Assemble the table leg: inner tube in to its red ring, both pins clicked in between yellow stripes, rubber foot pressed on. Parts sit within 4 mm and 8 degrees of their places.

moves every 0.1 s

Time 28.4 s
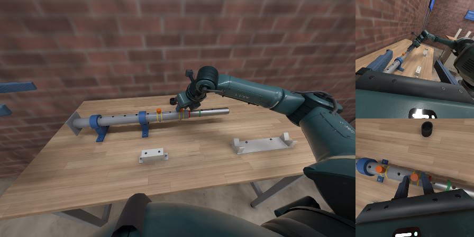C541 R506581361468582548584501554031e594551316 L413535310591507541541499409110e382582235

R505484502502500500513
R500491522502500501500
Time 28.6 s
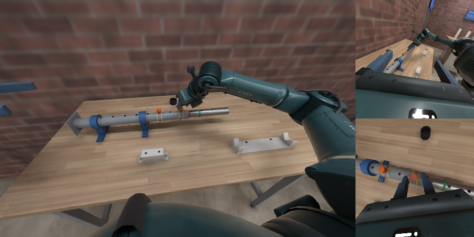C541 R506578363468581549584500554038e595549315 L413535310591507541541500409110e382582236

R495500538502500501520
R492506545503500501500
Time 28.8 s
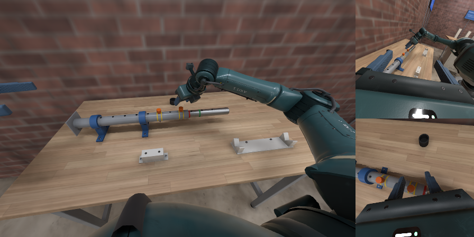C541 R505578372468580550584500554054e593550317 L413535310591507541541499409110e382582235

R491510547505500502509
R490512547506500503500
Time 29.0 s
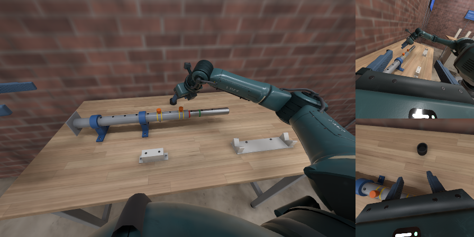C541 R503581382466578553584499554061e589551319 L413535310591507541541499409110e382582236

R491514548507500504507
R491517547509500505500e484509505
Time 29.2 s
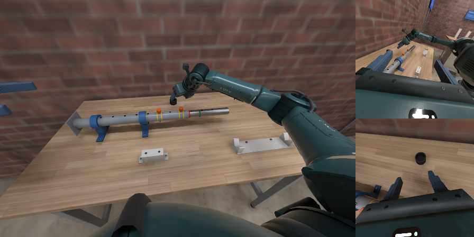C541 R501584393464574557584499554068e585553320 L413535310591507541541499409110e382582236

R492518542510500506500
R493516535509500506500
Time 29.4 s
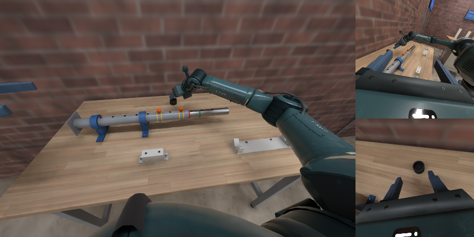C541 R499588401461568562584499555068e581555321 L413535310591507541541499409110e382582235

R494514527508501505500
R496509519506501503500
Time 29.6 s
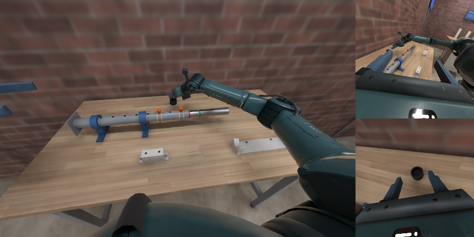C541 R498591406459564565584499554068e579558321 L413535310591507541541499409110e382582235

R498506510504500502503
R499503505
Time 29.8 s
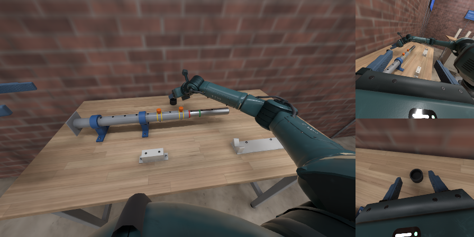C541 R498591408458562566584499554071e577559321 L413535310591507541541499409110e382582235

hold
R499500501
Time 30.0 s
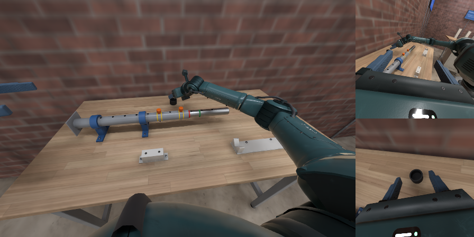C541 R498592408458562567584499554071e577559321 L413535310591507541541499409110e382582235

hold
hold
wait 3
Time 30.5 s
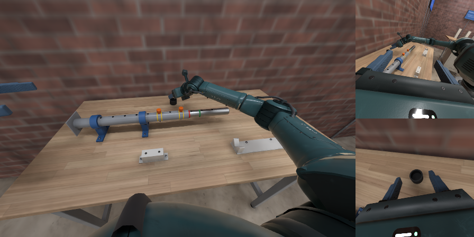C541 R498592409458562567584499554071e577559322 L413535310591507541541499409110e382582235

R497510505500500500495
R494520510500500500491
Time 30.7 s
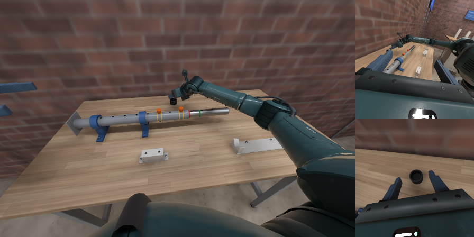C541 R497593410458562567584499554068e576560322 L413535310591507541541500409110e382582236

R493526511
R493525512500500500497
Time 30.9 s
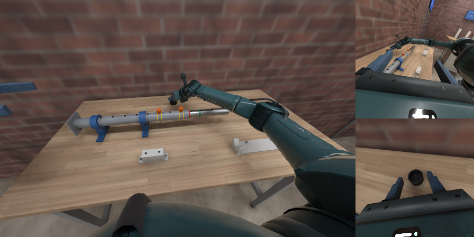C541 R496599412458562566584499554062e572562322 L413535310591507541541499409110e382582235

R493523511
R493521510
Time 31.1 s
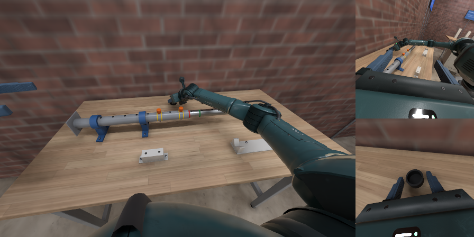C541 R494604414458562566584499554059e568564322 L413535310591507541541499409110e382582235

R496513506
hold
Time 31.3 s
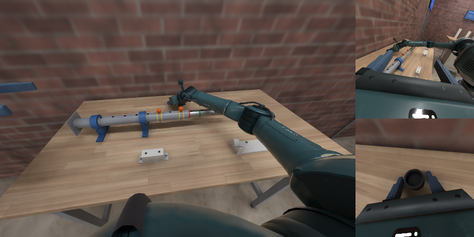C541 R493607416458562566584499555059e565565322 L413535310591507541541499409110e382582235

hold
R501499500500501500460
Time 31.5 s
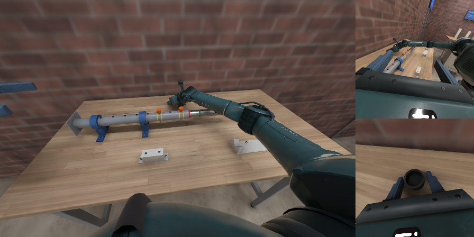C541 R493607416458562566584499554059e565565323 L413535310591507541541499409110e382582236

R500500500500500500460
R500500500500500500460
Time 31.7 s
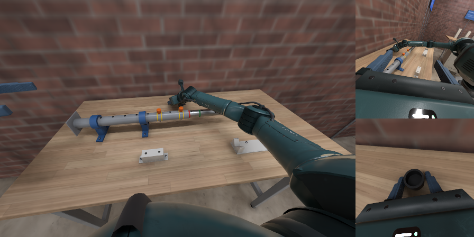C541 R493607416458562566584499554049e565565323 L413535310591507541541499409110e382582235

R500500500500500500460
R500500500500500500490
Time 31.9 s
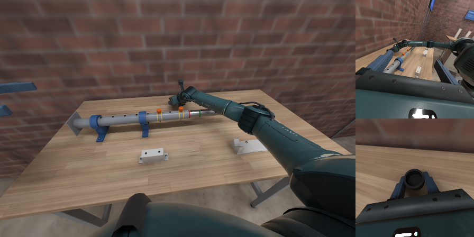C541 R493607416458562566584499554045e565565323 L413535310591507541541499409110e382582235

R500500500500500500490
R500500500500500500490
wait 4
R501491499499498496500
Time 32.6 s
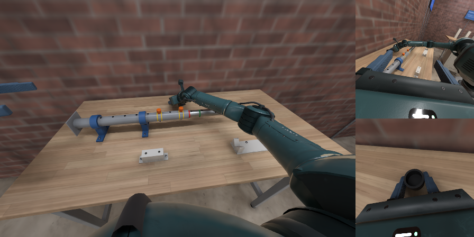C541 R493607416458562566584498554045e565565322 L413535310591507541541499409110e382582235

R503483498498496490500
R508478496496495486500
